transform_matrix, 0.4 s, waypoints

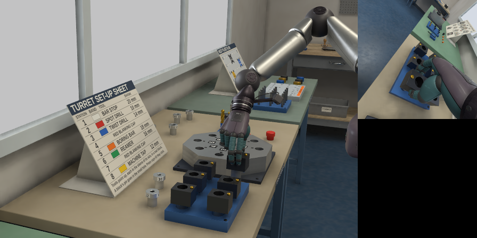R 431 207 120, 0 0 -100, -13 99 0, 42, tips 16 18 124, 24 75 125, 6 75 125, -10 40 59, -21 39 54. Base. Camera -32 1379 590, 48 -84 -27, -87 -50 2
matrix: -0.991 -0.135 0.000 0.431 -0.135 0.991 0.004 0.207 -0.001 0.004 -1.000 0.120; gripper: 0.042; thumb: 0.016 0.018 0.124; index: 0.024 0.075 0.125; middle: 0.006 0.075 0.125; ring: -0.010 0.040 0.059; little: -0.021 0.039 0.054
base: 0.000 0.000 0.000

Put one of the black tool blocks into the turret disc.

matrix: -0.938 0.347 0.000 0.435 0.347 0.938 0.001 0.167 0.000 0.001 -1.000 0.160; gripper: 0.027; thumb: 0.018 0.053 0.113; index: 0.022 0.056 0.121; middle: 0.005 0.056 0.119; ring: -0.010 0.041 0.057; little: -0.021 0.040 0.052
